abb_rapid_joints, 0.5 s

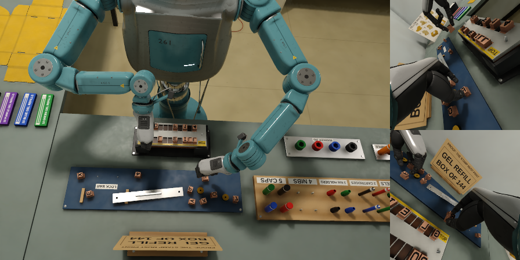R joints 74 32 -82 123 33 -95 85, 458 -85 123, 1 0 -100, 100 -1 1, 6, tips 15 31 124, 16 59 126, 6 44 63. L joints 83 34 -95 74 115 -50 -58, 537 121 59, 0 0 -100, -10 100 0, 14, tips 15 -27 124, 15 -67 126, 7 -43 74. Torso joints 309. Base. Camera 860 -15 1017, -46 9 -89, 0 100 10
T_ROB_R: MoveAbsJ [74.2,31.8,-82.3,122.7,33.1,-94.5,85.1], vmax, fine, tool0;
T_ROB_R: g_MoveTo 5.8;
T_ROB_R: Set_thumb [15.0,31.0,124.3];
T_ROB_R: Set_index [15.6,59.2,125.8];
T_ROB_R: Set_middle [6.2,44.4,63.4];
T_ROB_L: MoveAbsJ [83.4,33.7,-95.2,73.9,114.6,-50.2,-58.3], vmax, fine, tool0;
T_ROB_L: g_MoveTo 13.6;
T_ROB_L: Set_thumb [14.7,-26.7,124.2];
T_ROB_L: Set_index [15.5,-67.4,125.6];
T_ROB_L: Set_middle [6.6,-43.2,74.0];
Set_torso [308.5];
Set_base [0.0,0.0,0.0];

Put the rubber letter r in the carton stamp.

T_ROB_R: MoveAbsJ [72.4,18.0,-85.3,120.8,29.7,-103.5,92.4], vmax, fine, tool0;
T_ROB_R: g_MoveTo 0.0;
T_ROB_R: Set_thumb [15.3,39.1,122.4];
T_ROB_R: Set_index [16.6,52.1,123.2];
T_ROB_R: Set_middle [6.2,45.2,62.2];
T_ROB_L: MoveAbsJ [83.0,32.8,-94.9,71.8,115.3,-51.3,-60.1], vmax, fine, tool0;
T_ROB_L: g_MoveTo 13.2;
T_ROB_L: Set_thumb [14.9,-27.2,124.3];
T_ROB_L: Set_index [15.4,-67.2,125.6];
T_ROB_L: Set_middle [6.6,-43.3,74.2];
